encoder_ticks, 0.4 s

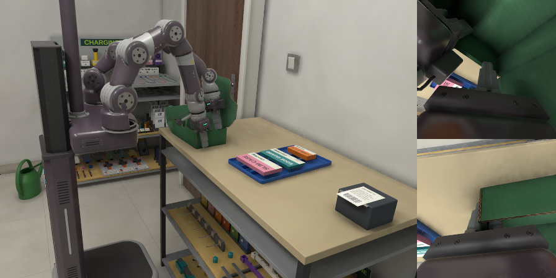R joints -10 21 31 109 -18 7 23, 429 -131 20, 23 0 -97, -7 100 -1, 14. L joints -31 41 15 72 15 38 -34, 505 -120 87, 12 -26 -96, 81 58 -5, 0. Torso joints 689. Base. Camera -222 -1365 544, 45 83 -34, 88 -47 4
1933,2289,2400,3284,1847,2126,2312,14,1696,2516,2221,2869,2217,2486,1666,0,689,0,0,2048

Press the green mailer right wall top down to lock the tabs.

1931,2283,2436,3254,1795,2136,2359,8,1694,2535,2225,2861,2216,2481,1666,0,687,0,0,2048
